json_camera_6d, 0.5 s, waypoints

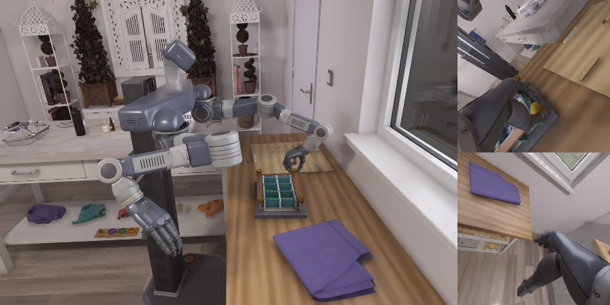R -186 246 853, 6 92 40, 90 13 -42, 96, tips 15 -12 123, 21 106 124, 4 106 125, -13 107 122, -28 104 102. L 305 79 1448, 1 91 41, 93 14 -33, 20, tips 15 -28 124, 24 -62 124, 7 -64 125, -10 -43 56, -22 -42 51. Base. Camera 755, -5 -92 -40
{"right": {"position": [-0.186, 0.246, 0.853], "rotation": [0.431, -0.381, 0.818, 0.901, 0.126, -0.415], "gripper": 0.096, "thumb": [0.015, -0.012, 0.123], "index": [0.021, 0.106, 0.124], "middle": [0.004, 0.106, 0.125], "ring": [-0.013, 0.107, 0.122], "little": [-0.028, 0.104, 0.102]}, "left": {"position": [0.305, 0.079, 1.448], "rotation": [0.360, -0.389, 0.848, 0.933, 0.137, -0.333], "gripper": 0.020, "thumb": [0.015, -0.028, 0.124], "index": [0.024, -0.062, 0.124], "middle": [0.007, -0.064, 0.125], "ring": [-0.010, -0.043, 0.056], "little": [-0.022, -0.042, 0.051]}, "base": [0.000, 0.000, 0.000]}

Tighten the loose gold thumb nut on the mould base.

{"right": {"position": [-0.187, 0.246, 0.853], "rotation": [0.431, -0.382, 0.818, 0.901, 0.126, -0.416], "gripper": 0.096, "thumb": [0.015, -0.012, 0.123], "index": [0.021, 0.106, 0.124], "middle": [0.004, 0.106, 0.125], "ring": [-0.013, 0.107, 0.122], "little": [-0.028, 0.104, 0.102]}, "left": {"position": [0.303, 0.079, 1.447], "rotation": [-0.681, -0.253, 0.687, 0.731, -0.274, 0.624], "gripper": 0.032, "thumb": [0.016, -0.023, 0.124], "index": [0.024, -0.068, 0.125], "middle": [0.006, -0.070, 0.125], "ring": [-0.010, -0.042, 0.059], "little": [-0.021, -0.039, 0.054]}, "base": [0.000, 0.000, 0.000]}
